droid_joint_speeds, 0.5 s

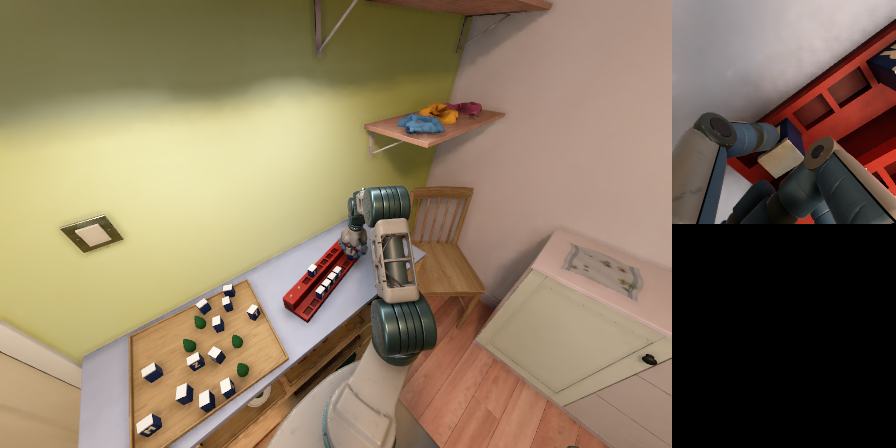R joints 73 -41 41 90 -4 45 -54, 502 -390 859, 8 0 -100, 91 41 8, 20, tips 0 -19 157, -23 0 98, 0 19 158, -21 0 125. Torso joints 592. Base. Camera 6 108 1576, 61 -50 -62, -64 -77 0

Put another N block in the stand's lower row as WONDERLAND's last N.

[0.00, 0.00, 0.00, 0.00, 0.00, 0.00, 0.00, 0.76, 0.000, -0.034, 0.000, 0.000, 0.000, 0.000, 0.000, 0.030, 0.005, 0.000, 0.000, 0.000, 0.000, 0.000, 0.000, 0.000]
